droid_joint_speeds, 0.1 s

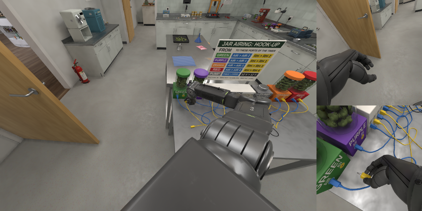R joints -18 71 2 86 54 -65 147, 394 -608 67, 59 10 -80, -59 -64 -50, 8, tips 12 29 104, 19 49 105, 4 50 105, -8 36 47, -18 35 42. L joints 30 109 -78 122 -36 1 148, 336 400 140, 3 -37 -93, -100 -8 0, 21, tips 12 -22 105, 20 -56 106, 5 -56 105, -8 -34 56, -18 -33 50. Torso joints 842. Base. Head -42 48. Camera 111 -53 661, 50 -45 -74, -67 -74 0

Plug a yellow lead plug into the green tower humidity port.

[0.28, -0.09, -0.18, -0.24, -0.02, 0.03, -0.14, 1.00, 0.000, 0.000, 0.000, 0.000, 0.000, 0.000, 0.000, 0.000, 0.000, 0.000, 0.000, 0.000, 0.000, 0.000, 0.000, 0.00, 0.00, 0.00, 0.00, 0.00, 0.00, 0.00, 0.74, 0.000, 0.000, 0.000, 0.000, 0.000, 0.000, 0.000, 0.000, 0.000, 0.000, 0.000, 0.000, 0.000, 0.000, 0.000, 0.000, 0.000, 0.000, 0.00, 0.00, 0.00]
